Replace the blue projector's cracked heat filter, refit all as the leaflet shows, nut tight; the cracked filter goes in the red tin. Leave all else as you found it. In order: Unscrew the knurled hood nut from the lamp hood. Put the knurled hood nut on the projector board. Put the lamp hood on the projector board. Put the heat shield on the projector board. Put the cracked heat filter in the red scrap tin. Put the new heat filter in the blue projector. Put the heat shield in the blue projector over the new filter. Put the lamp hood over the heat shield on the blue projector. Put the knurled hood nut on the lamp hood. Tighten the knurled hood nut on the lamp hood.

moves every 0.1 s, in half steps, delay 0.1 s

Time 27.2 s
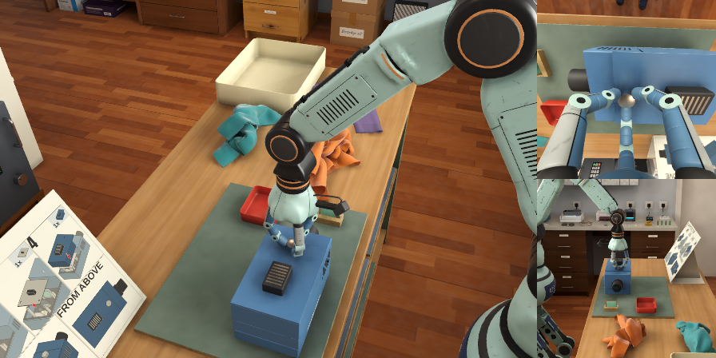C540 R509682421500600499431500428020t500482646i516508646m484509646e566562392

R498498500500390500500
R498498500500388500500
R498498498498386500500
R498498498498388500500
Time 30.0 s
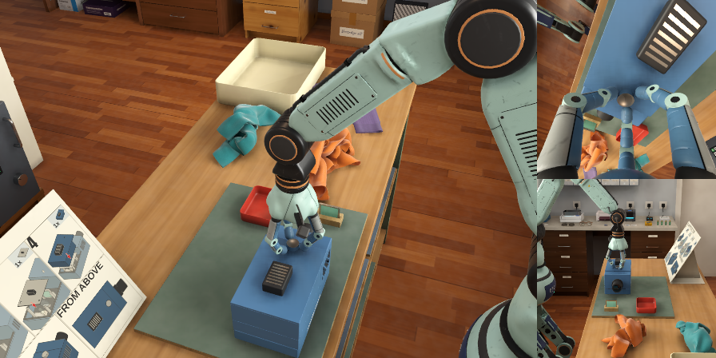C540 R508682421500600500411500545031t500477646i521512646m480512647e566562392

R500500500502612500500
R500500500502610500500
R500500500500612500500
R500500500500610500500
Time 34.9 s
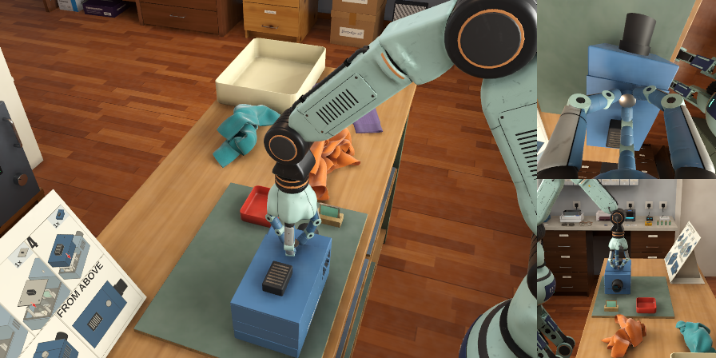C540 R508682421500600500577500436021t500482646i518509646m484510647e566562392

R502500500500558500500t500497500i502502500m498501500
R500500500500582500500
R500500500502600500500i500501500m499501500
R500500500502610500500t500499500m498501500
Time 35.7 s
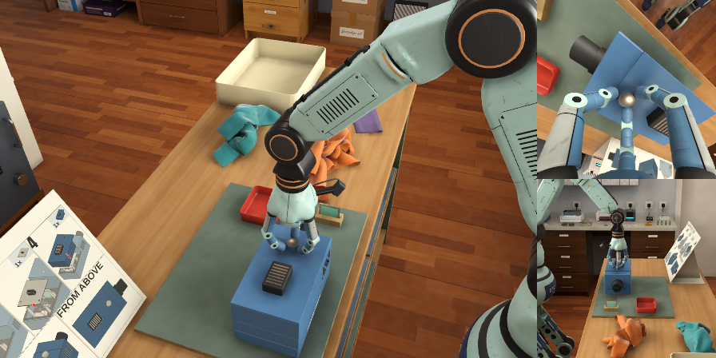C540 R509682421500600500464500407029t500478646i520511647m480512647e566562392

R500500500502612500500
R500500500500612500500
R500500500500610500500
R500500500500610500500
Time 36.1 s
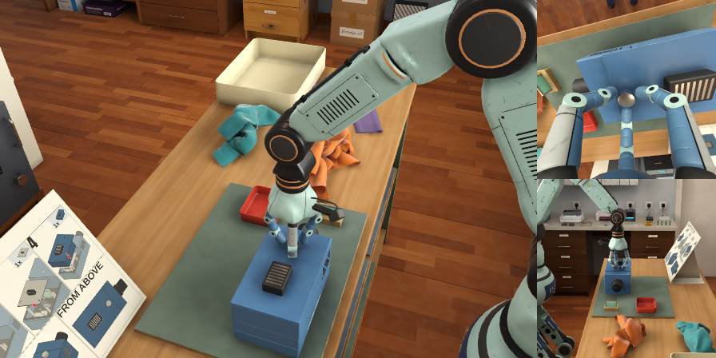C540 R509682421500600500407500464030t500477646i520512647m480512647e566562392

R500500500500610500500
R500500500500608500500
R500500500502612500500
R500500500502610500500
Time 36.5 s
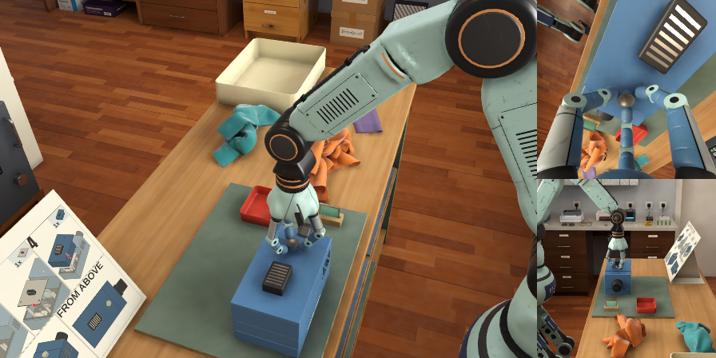C540 R509682421500600500411500545030t500477646i520512647m480512647e566562392

R500500500500610500500
R500500500500610500500
R500500500502610500500
R500500500502612500500
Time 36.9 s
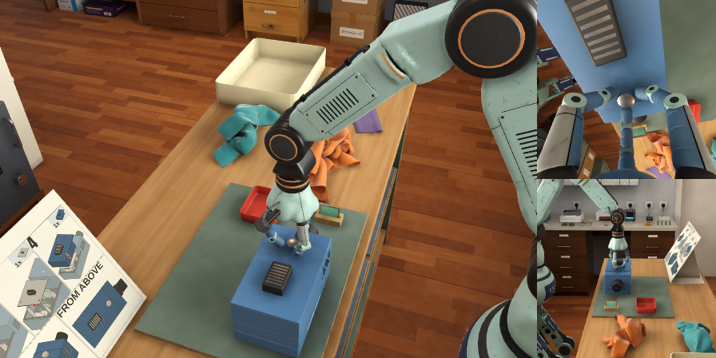C540 R509682421500600500472500596030t500477646i520512647m480512647e566562392

R500500500500610502500
R500500500500612502500
R500500500502612500500
R500500500502610500500
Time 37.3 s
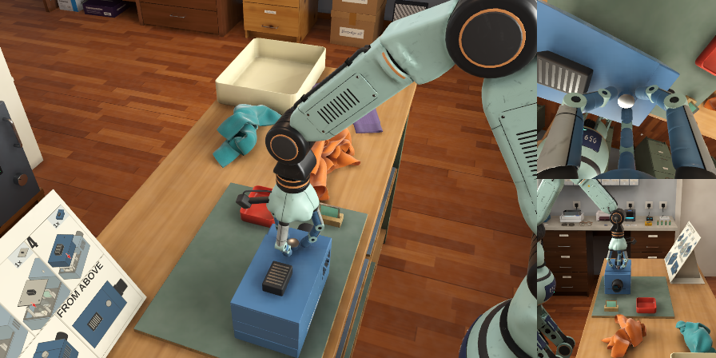C540 R509682421499600500553500585030t500477646i520512647m480512647e566562392

R500500500500610500500t500505500i496497500m505496500
R500500500500610500500
R500500500500604500500i496497500
R498500498502580500500t500505500i495498500m501499499
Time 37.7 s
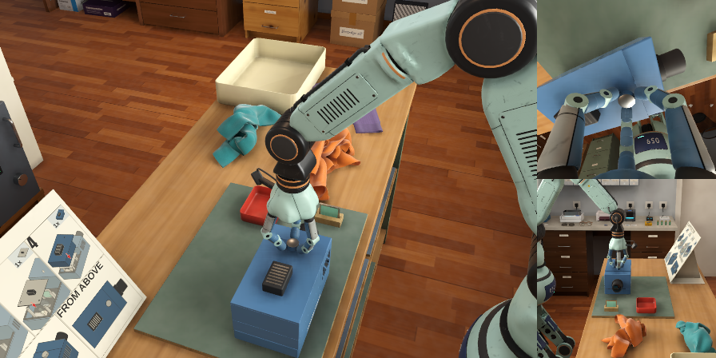C540 R509682421500600500598500518024t500480647i518510647m482510647e566562392

R500500500502540500500t500502499i496499498m504497497
R500500500500476500500t500505497i491496495m509493495
R500500500498420500500t500506497i489495495m511492495
R500498500498394500500t500507497i490495495
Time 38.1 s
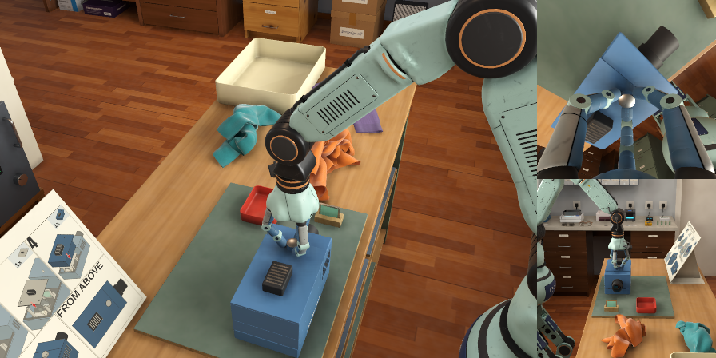C540 R509682421500600500600500491022t500482646i517509647m483510647e566562392

R500498500500388500500t500507497i490494495m513495494
R500498500500390500500t500508496i489493494m515495493
R500498500498390500500t500509496
R500498500498390500500m515495493
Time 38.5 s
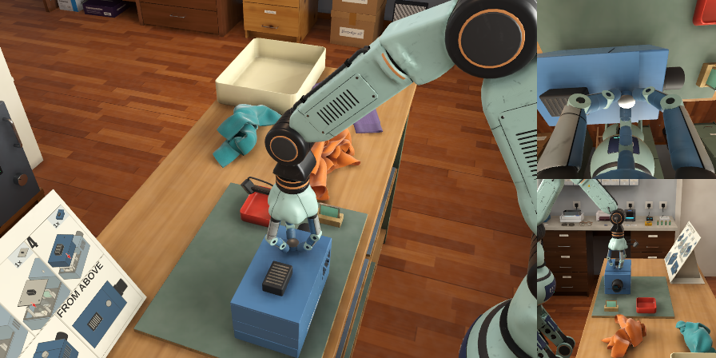C540 R509682421500600500575500566020t500482646i516509646m483508647e566562392

R500498500500390500500
R500498500500390500500i489493494
R500498500498388500500
R498498502498388500500
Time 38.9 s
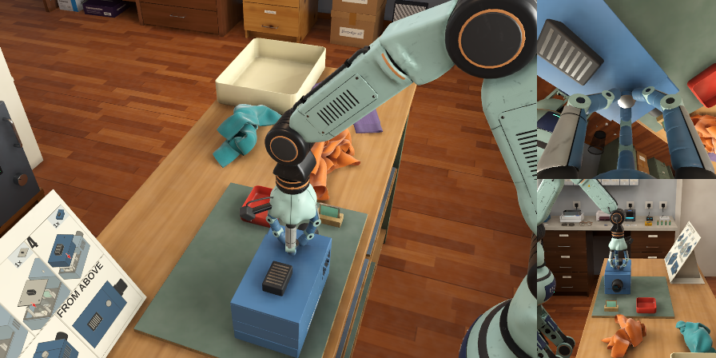C540 R509682421500600500502500600020t500482646i516509646m483508647e566562392

R498498502500390500500
R498496500500388500500
R498496500498388500500
R498498500498388500500m515496493
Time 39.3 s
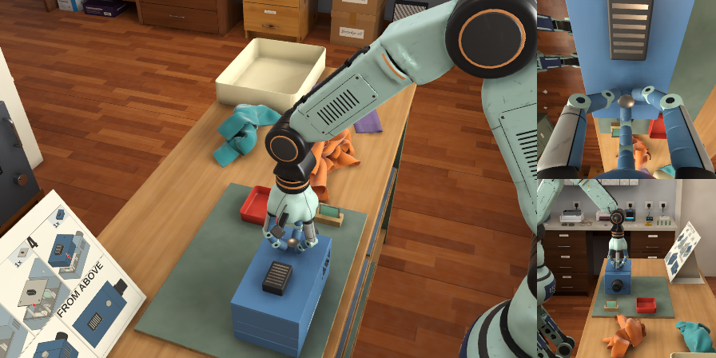C540 R509682421500600500427500569020t500482646i516508646m484508647e566562392

R500498500500392500500
R500500500500390500500
R498500500500388500500
R500500500500388500500
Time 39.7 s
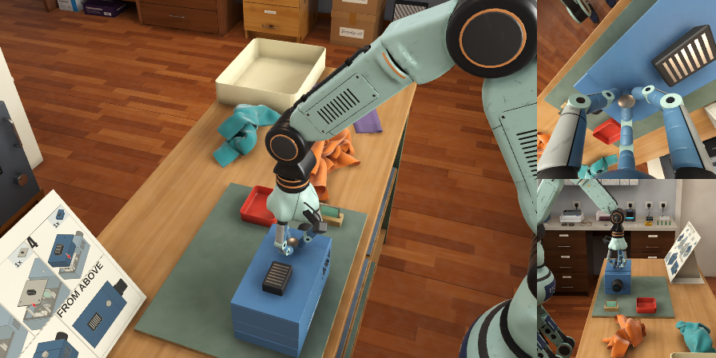C540 R509682421500600500400500492020t500483646i517508646m485510646e566562392

R500500500500390500500
R500500500500390498500i486495494m513493494
R500500500498388498500
R500500500498388500500
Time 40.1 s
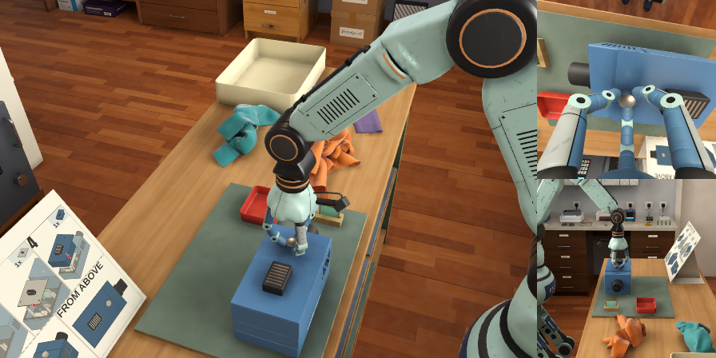C540 R508682421500600500439500421020t500483646i517508646m485510646e566562392

R500500500500392500500
R500498500500392500500
R500496500498388500500
R500496500498390500500
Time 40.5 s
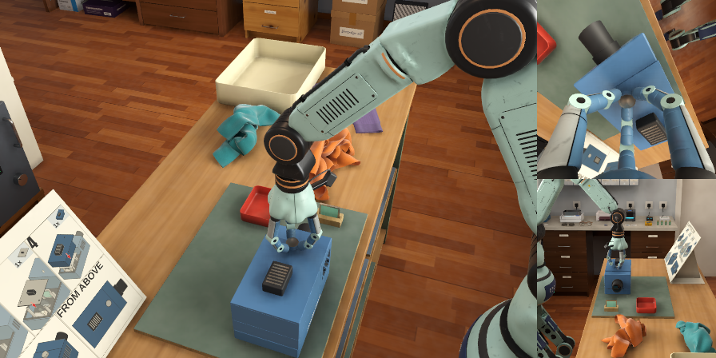C540 R508681421500600500519500402020t500483646i517509646m485510647e566562392

R500496500500398500500
R500498500500436500500
hold
hold
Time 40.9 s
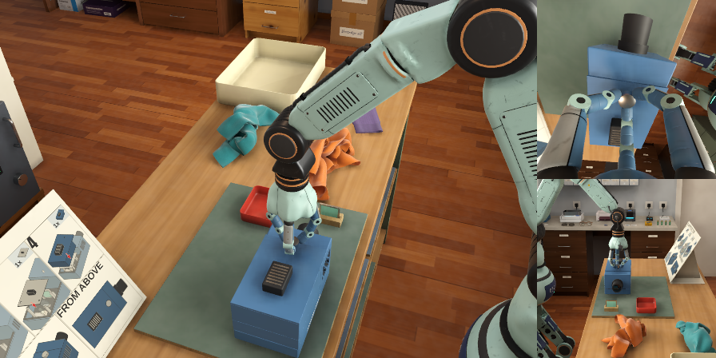C540 R508681421500600500577500436020t500483646i517509646m485510647e567562392

hold
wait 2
Ri486495493
hold
hold
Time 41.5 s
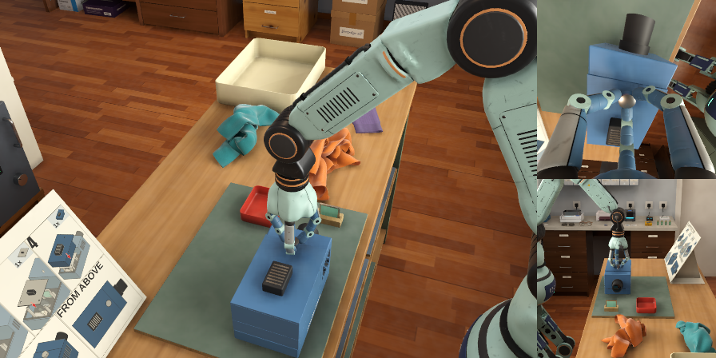C540 R508681421500600500578500437020t500483646i516509646m485510647e567562392

R510484508500504500500
R522472520500510500500
R545480542500520500500
R563496561500530500500
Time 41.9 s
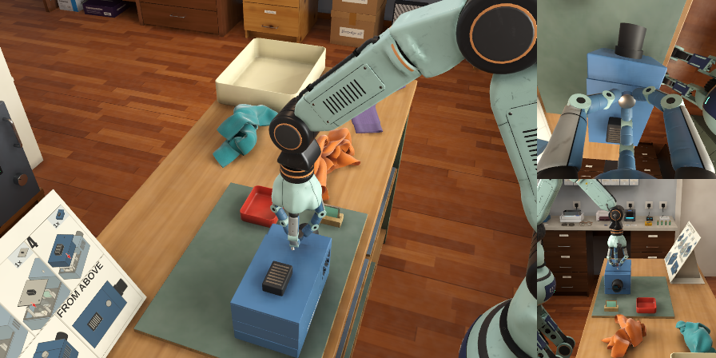C540 R512677424500600500574500433020t500483646i516509646m484509647e569560392

R573504571500536500500
R578506574500538500500
R575512571502536500500
R570526568502534498500
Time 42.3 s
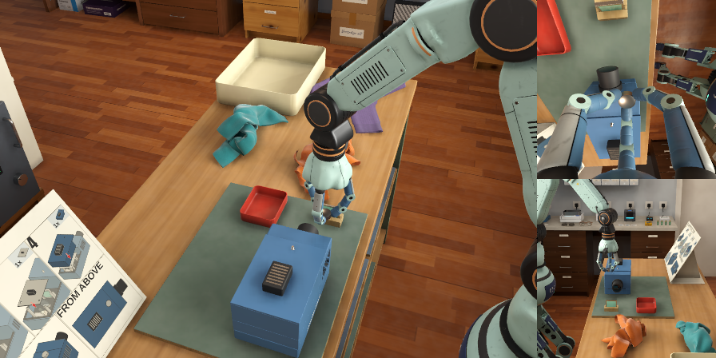C540 R528678440499600499554500416020t500483646i516509646m484509647e575558395

R553556551502526498500
R535582534502518500500
R517596515
R505600503t500507497i487495494m515495493
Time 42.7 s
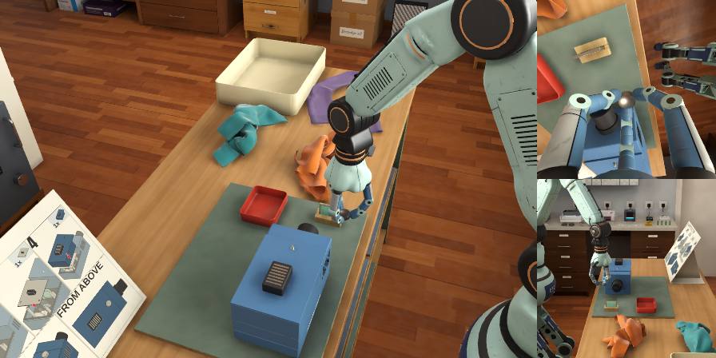C540 R538692450500600500538500407020t500483646i516509646m484509647e573562404

R500590498
R500568498500500500500
R502548498
R500530500
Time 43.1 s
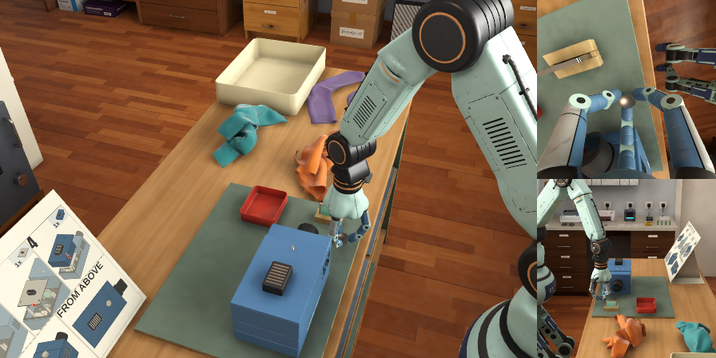C540 R539710450500600500538499407020t500483646i516509646m485510647e565572414

R500514500
hold
hold
Rt500506498i490496496m511495495
R500498500t500502500i496499499m504498499
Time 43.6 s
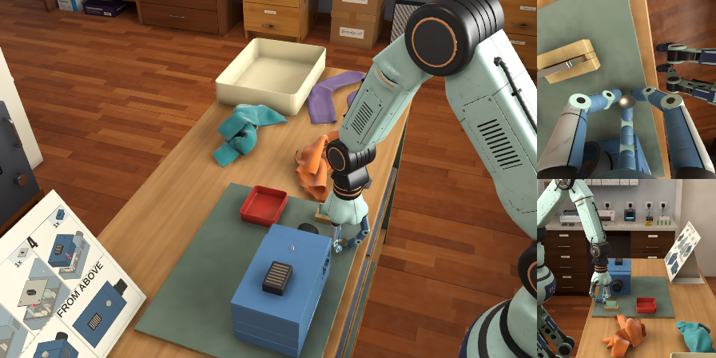C540 R539712450500600500538500407020t500483646i516509646m485510647e563574416

Rt500499500i501500500m499501500
R500498500t500497500i502501500m497502500
Rt500495499i504502499m496503499
hold
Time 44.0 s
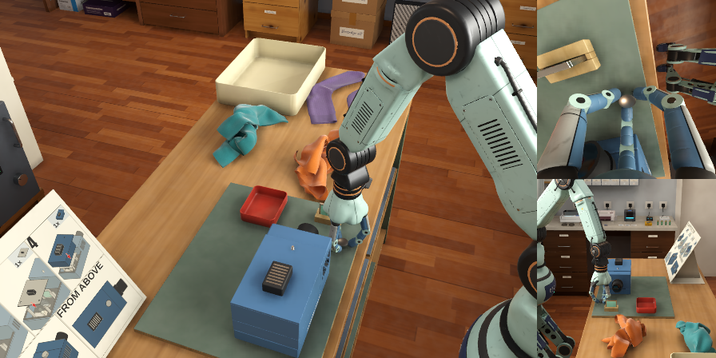C540 R539712450500600500538500407024t500481646i518510647m483511647e563574416

Ri502501500m498501500
R500492500t500499500m498501500
R500468500t500499501i500501501
R500442500t500499501i500501500m499500500
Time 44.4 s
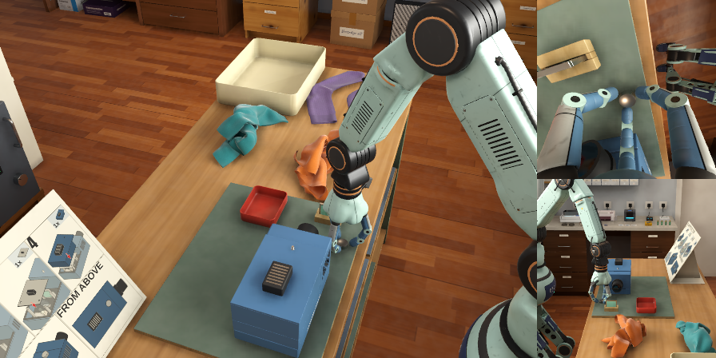C540 R538711450500600500538500407031t500477646i521511646m480513647e564573415

R500418500t500499501
R498402500t500499500
R498396498500502498500t500499500
R489400488500508498500t500490500i508504500m492504500
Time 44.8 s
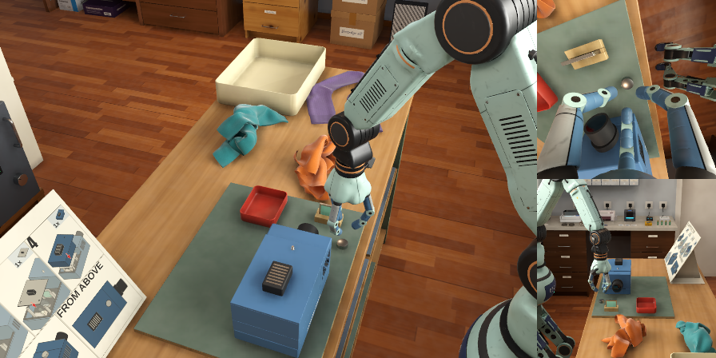C540 R538695450500600500538500407032t500476647i521512646m479513647e571564407

R471412467500520500500t500486500i512507500m488506500
R455432448500534500500
R443460430500544498500
R437480421500548498500
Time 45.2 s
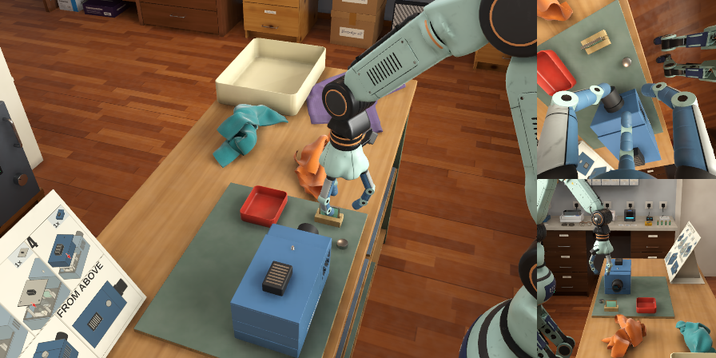C540 R533675443500600501524501403054t500464647i530518646m470517647e579557395

R435486417498550500500
R435488417498550502500
R432492416498550502500
R435496417498540500500
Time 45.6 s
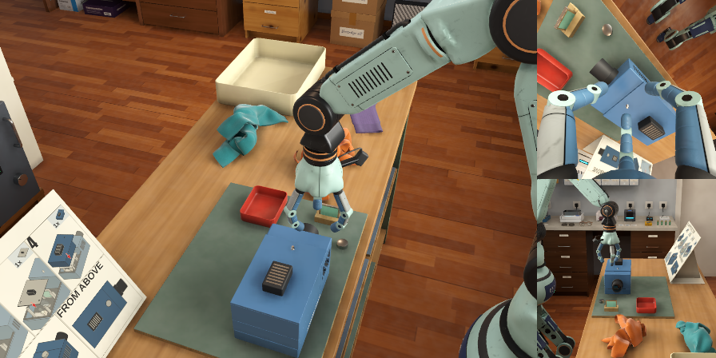C540 R519671425500600501486501401060t500462646i533519646m467519647e577556389

R435504419498528500500
R441510426498516500500
R454512442
R470510461498502502500
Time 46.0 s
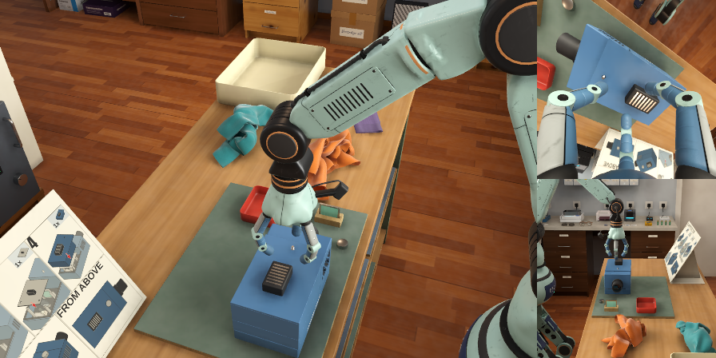C540 R505672407501600500465501406060t500462646i533519646m467519647e571558386

R486506482
R495502495
R500500500500500500500
R500500500
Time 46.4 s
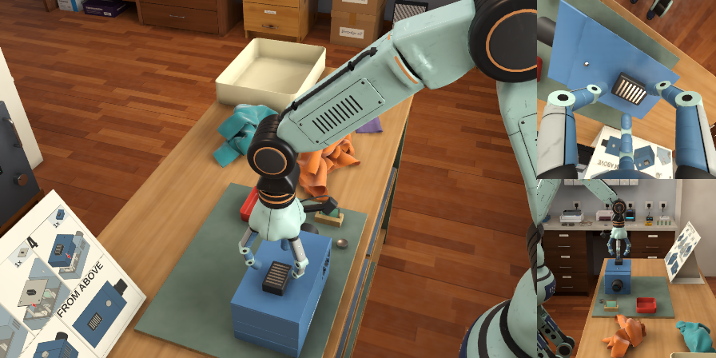C540 R501673402500600500464500407060t500462646i533519646m467519647e568559385

hold
hold
hold
R500520500
R502540502
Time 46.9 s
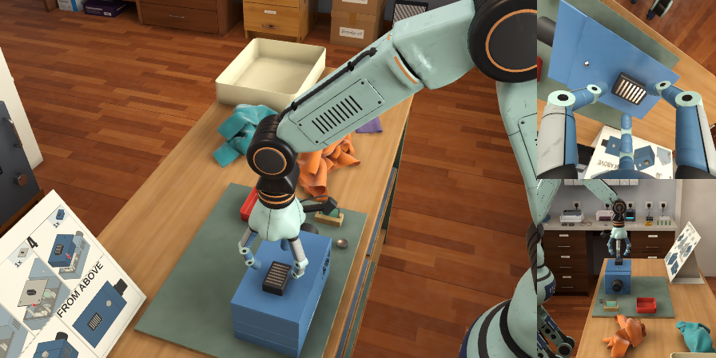C540 R501673402500600500464500407060t500462646i533519646m467519647e568559385

R502544502
R500534500
R500520500
hold
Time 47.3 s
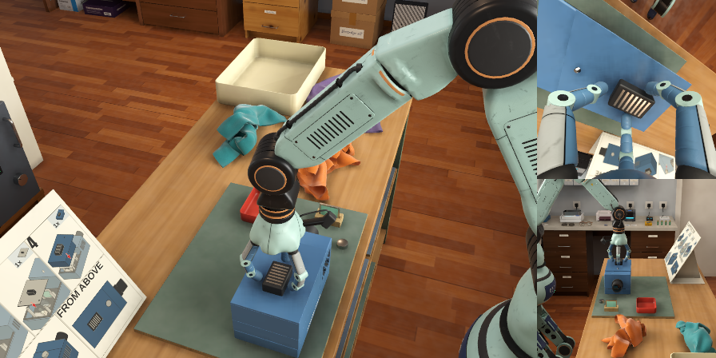C540 R501682402500600500464500407060t500462646i533519646m467519647e564562386

hold
Rt500505500i496497500m505497500
hold
hold
Rt500505500i496498500m505497500
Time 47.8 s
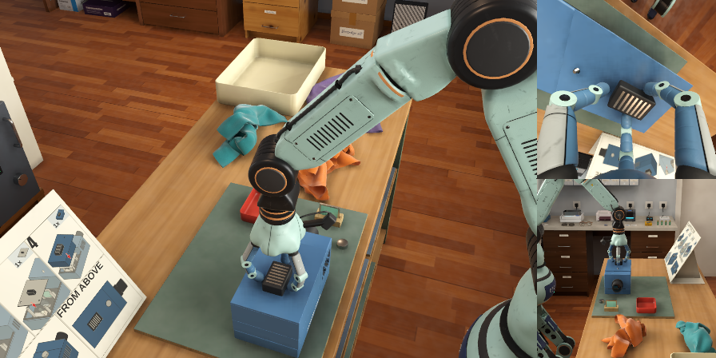C540 R501682402500600500464500407053t500465646i530518646m470517647e564562386

Rt500505500i496498500m505497500
Ri496498500m505497500
Rt500505500i501500500m501500499
Rt500500501i499500500m502499499
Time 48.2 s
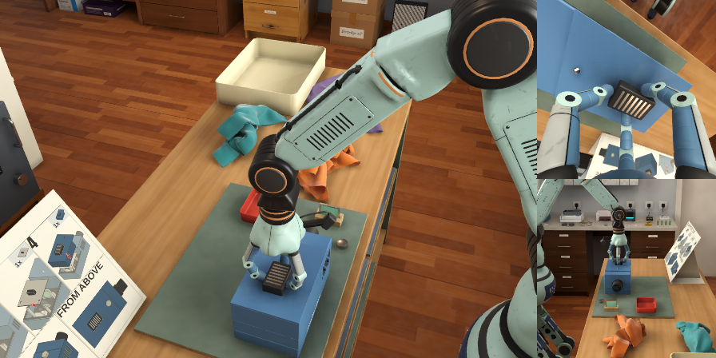C540 R501682402500600500464500407044t500471647i527516647m474515647e564562386

Rt500507498i490494497m511494496
Rt500514494i480489491m521489491
Rt500520491i474485487m526485487
Rt500518492i475487488
Rm525487487
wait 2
R500484500i475489489m525489488
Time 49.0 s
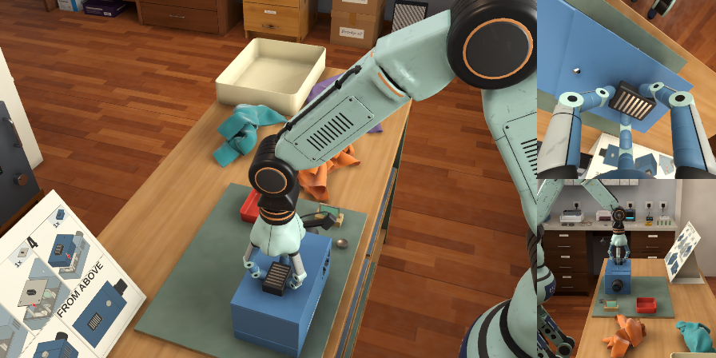C540 R501682402500600500464500407039t500474646i526513646m476512646e564562386

R500464500
R498444500
R492432502
R462440505
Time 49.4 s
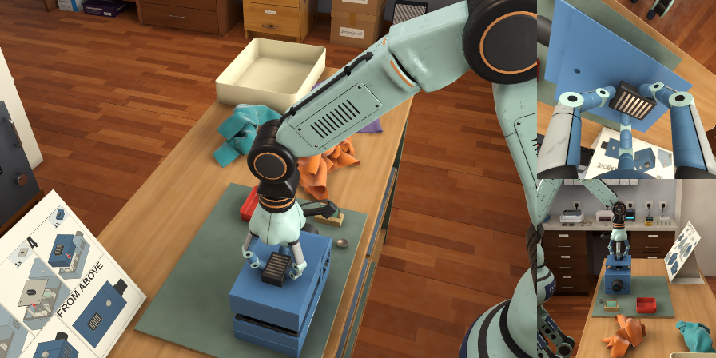C540 R501673402500600500464500407039t500475645i526514646m476513646e567560385

R431460512
R409482514
R401498515
R401504515i474489487m526489487
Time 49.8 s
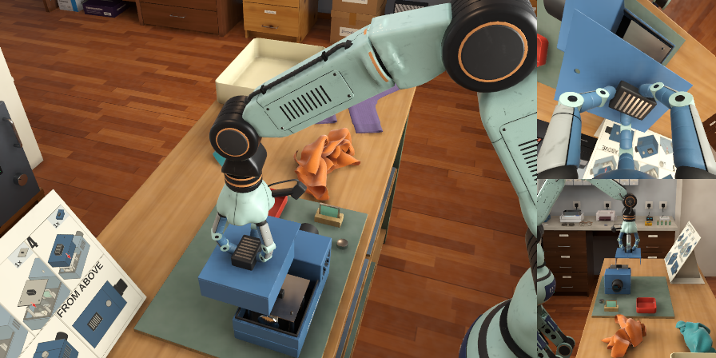C540 R486666405501600500464500407039t500475645i526514646m476513646e562563386

R405508517
R407522516
R415540515
R439566510
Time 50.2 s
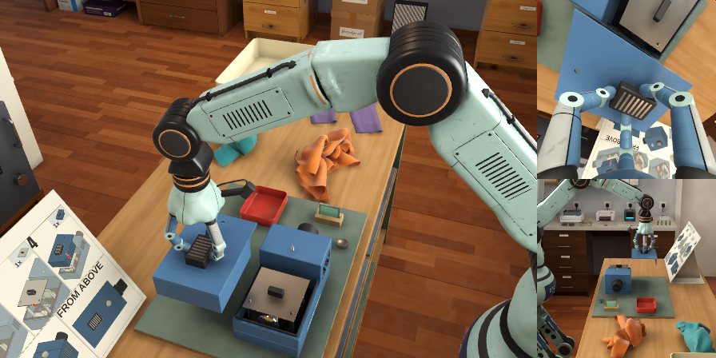C540 R465670408501600500464500407038t500475645i526514646m476513646e546576389

R468584504
R488590502
R498586500
R502568500
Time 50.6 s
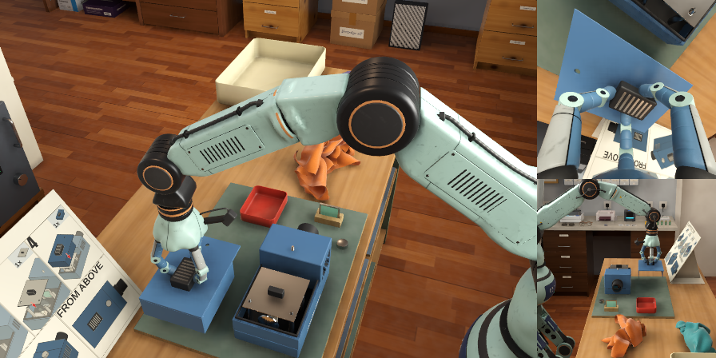C540 R458688409501600500464500407038t500475645i526514646m476513646e535588391

R502548500i474490487m526490487
R502532500
R502522500
R500512500
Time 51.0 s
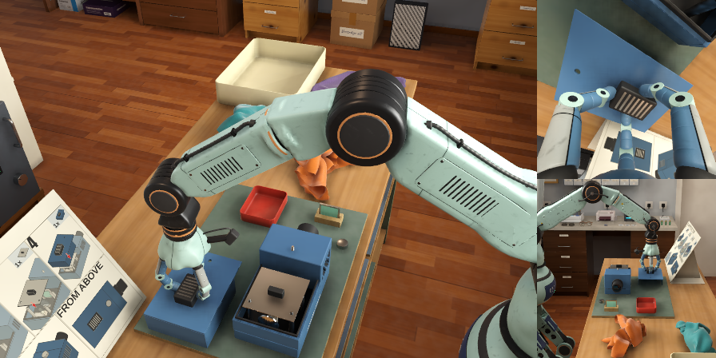C540 R458698409500600500464500407038t500475645i526514646m476513646e532593392

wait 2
Rt500508497i486495495m514495495
R500502500t500501500i499500500m501500500
Rt500498500i502501500m498501500
Rt500496500i503502500m497502500
Rt500492500i505503500m494504500
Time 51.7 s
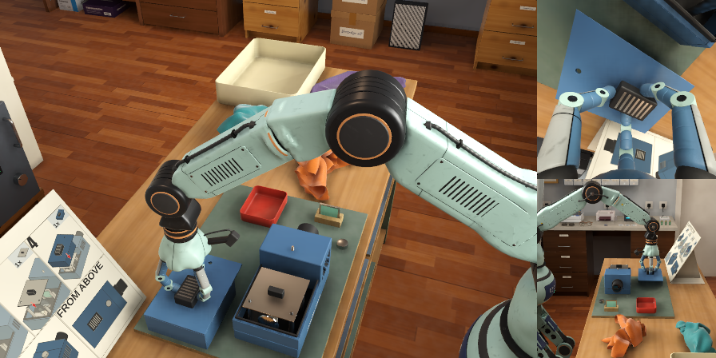C540 R458698409500600500464500407042t500474646i527515646m474514646e532594392

Rt500491500i505504500m494505500
Rt500494500i503502500m496503500
R500492500500506500500t500497500i500501500
R500470500500520500500t500499501
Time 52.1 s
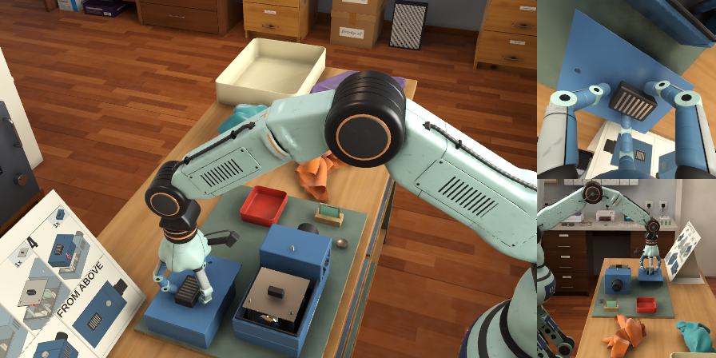C540 R458699409500600500464500407056t500465646i532518646m469518646e531594392

R500448500500538500500
R502428500500556500500
R508426498500568500500t500509500i493496500m508496500
R518442497500574500500t500512500i491494500m510494500
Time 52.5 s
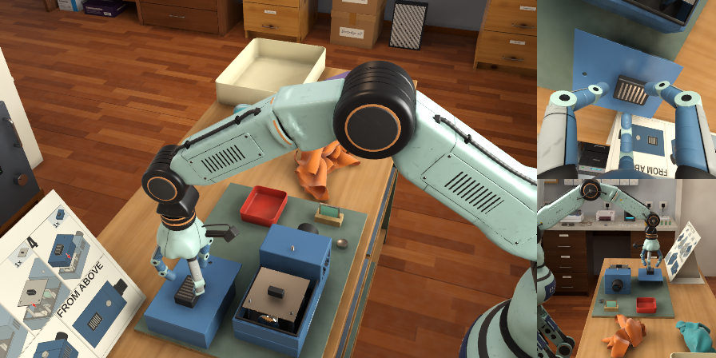C540 R459688409500600500440500420057t500464647i531518646m469518646e535589391

R529464492500576500500t500512500i491494500m510494500
R537482491500578500500t500505500i497498500m504498500
R541492490500578498500t500503500i496498500m504498500
R541496490500578498500t500502499m503499499
